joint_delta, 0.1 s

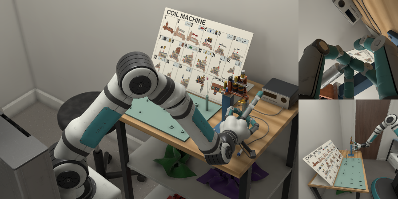R joints 33 34 117 -56 -65 -62, 684 -182 91, 95 28 -13, -27 96 8, 5, tips 0 -8 131, 28 -9 147, 6 8 132, -6 11 132, -112 -36 130. Torso joints 529. Base. Camera -444 -944 1162, 54 60 -59, 71 -70 -6

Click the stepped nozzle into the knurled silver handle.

R501496503499501501495t500510490i500500500m497496497r504491493l500500500 B500500500
